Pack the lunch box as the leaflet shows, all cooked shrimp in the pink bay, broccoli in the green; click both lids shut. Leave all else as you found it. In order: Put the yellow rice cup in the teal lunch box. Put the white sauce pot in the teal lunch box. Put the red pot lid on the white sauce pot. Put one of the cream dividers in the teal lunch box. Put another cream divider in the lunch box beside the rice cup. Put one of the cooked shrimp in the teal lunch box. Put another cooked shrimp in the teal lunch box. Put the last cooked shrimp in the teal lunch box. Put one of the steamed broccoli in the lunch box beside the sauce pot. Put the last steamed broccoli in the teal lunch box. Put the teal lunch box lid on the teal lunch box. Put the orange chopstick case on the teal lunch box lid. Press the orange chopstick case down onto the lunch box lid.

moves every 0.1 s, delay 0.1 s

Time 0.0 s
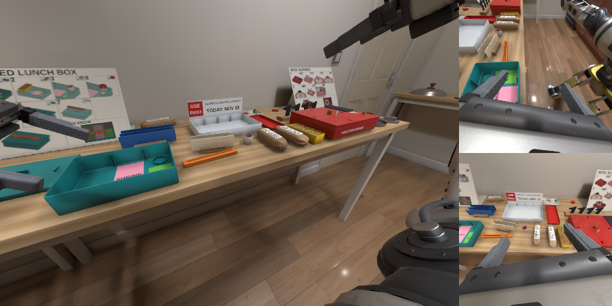C529 R558488343463545581583476551110e607529300 L437527301582551525521515403110e385543231

hold
R500498500 L500498500
R500494500e500494500 L500494500e500494500
R500487500e500487501 L500487500e500487500
R500481500e499481501 L500481500e500481500
R500476500e501476499 L500477500e500477500
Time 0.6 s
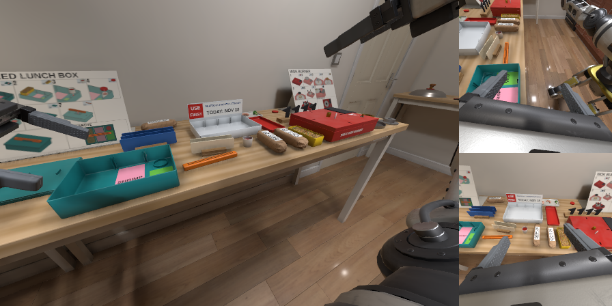C529 R558487343463545581583476551110e607530300 L437527301582551525521515403110e385544231

R500472500e502471496 L500472500e500474502
R500475500e501474497 L500474500e500476501
R500479500e500478499 L500478500e500479500
R500481500e500482501 L500482500e500481499
R500480500e500481501 L500480500e500480500
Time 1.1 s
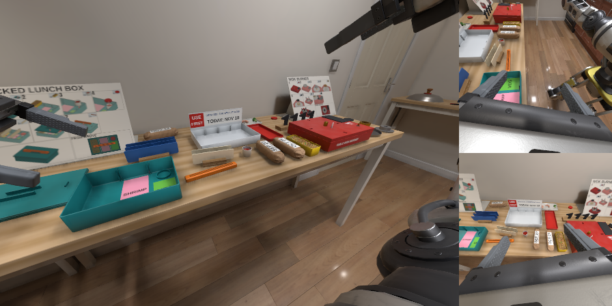C529 R558486343463546581583476551110e607527299 L437525301582551525521515403110e385542232

R500480500e500480501 L500479500e500479500
R500480500e500479500 L500479500e500479500
R500479500e500479500 L500480500e500480500
R500479500e500479500 L500479500e500479500
R500479500e500479500 L500479500e500479500
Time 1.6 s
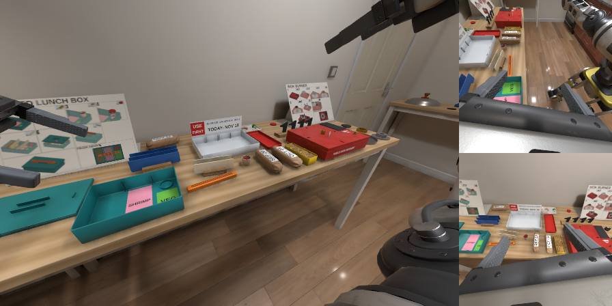C529 R558486343463545581583476551110e607528299 L437525301582551525521515403110e385543232

R500480500e500480501 L500480500e500480500
R500480500e500480501 L500480500e500480500
R500481500e499482502 L500481500e500480499
R500486500e497487505 L500486500e499482498
R500492500e498493504 L500493500
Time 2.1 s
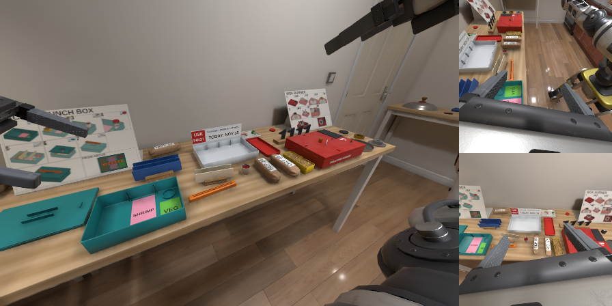C529 R558486343463545581583476551110e607528299 L437526301582551525521515403110e385542232

hold
hold
L500499500
hold
hold
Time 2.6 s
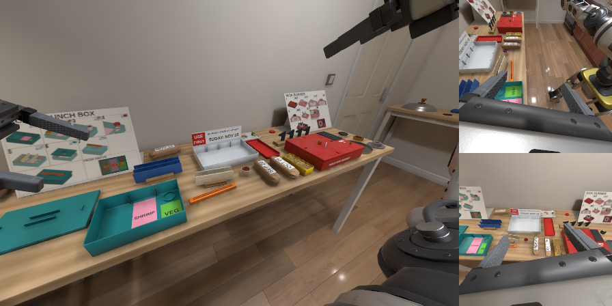C529 R558488343463545581583476551110e607529300 L437527301582551525521515403110e385543231

Le503505504
Le508514511
Le513520517
Le515519519
Le517519519
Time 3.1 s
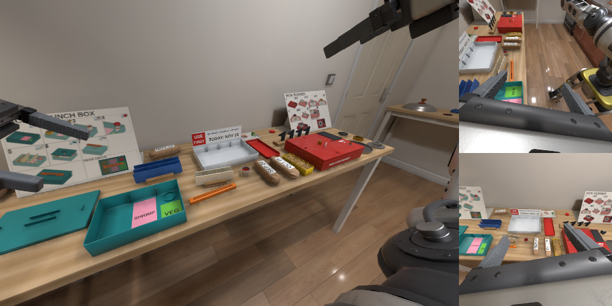C529 R558488343463545581583476551110e607529300 L437527301582551525521515403110e388548235

Le519518520
Le522516522
Le523514521
Le520510518
hold
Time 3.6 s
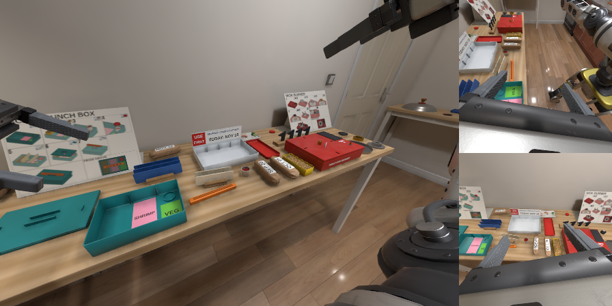C529 R558488343463545581583476551110e607529300 L437527301582551525521515403110e398557245

hold
hold
R505519514496501500460 L497497499496507500500e497487503
R510539527492502499460 L494495498492513501500e493475503
R512549535490502499476e484540517 L492495499491513501500e488468500
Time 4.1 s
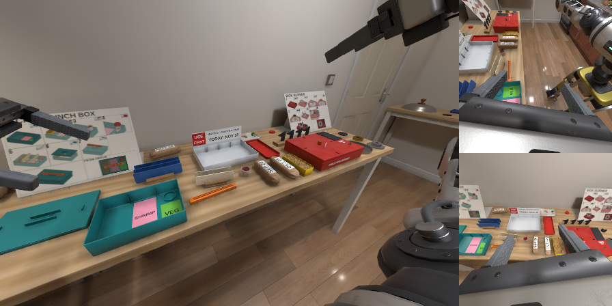C529 R560493347464548580583478551074e606532302 L436526301583552518514511402110e401557249

R512547534491503499500e491534505 L490497499492509500500e485470494
R513546532491503498500e498529496 L487500500493502500500e486478490
R513546532491503498500e502522491 L485504504494495501500e487486488
R513546533490503499500e503518490 L484507507496489502500e486494483
R513545532490503499500e501515493 L482509507497484502500e484498478
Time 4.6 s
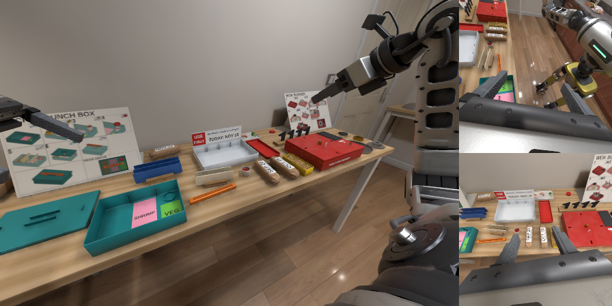C529 R566518364469563571585485550065e601549304 L430527302583555506509498400110e394544245

R512545532491502499500 L481510507496482502500e484499475
R512546532491502499500 L480511508496481501500
R512547532491503499500 L480511508497481502500
R512546532491503498500 L480511508497482502500
R512545533491503498500 L480510508497482502500
